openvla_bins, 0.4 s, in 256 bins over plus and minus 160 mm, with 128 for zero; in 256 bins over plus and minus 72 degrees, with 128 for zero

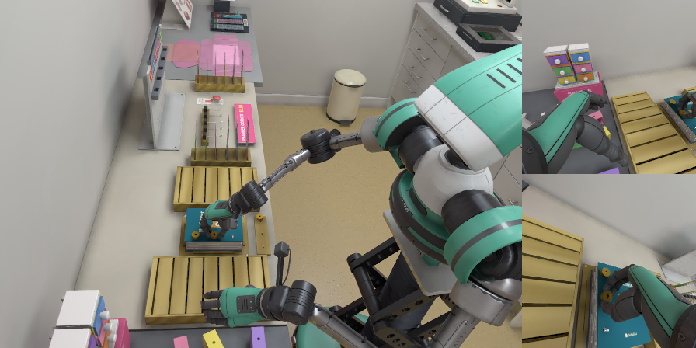R -137 182 1249, -8 76 65, -93 -29 22, 15, tips 15 35 123, 23 66 124, 6 64 125, -10 41 57, -21 40 51. L -64 279 940, -17 26 95, 98 -4 18, 96, tips 15 12 123, 21 -106 124, 4 -106 125, -13 -107 122, -28 -104 102. Base. Camera 1001, 9 -75 -65

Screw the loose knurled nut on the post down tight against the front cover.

127 128 126 122 178 173 43 126 111 135 129 134 129 128 136 131 128 127 129 128 128 128 128 128 128 128 128 128 255 128 128 128 128 128 128 128 128 128 128 128 128 128 128 128 128 128 128
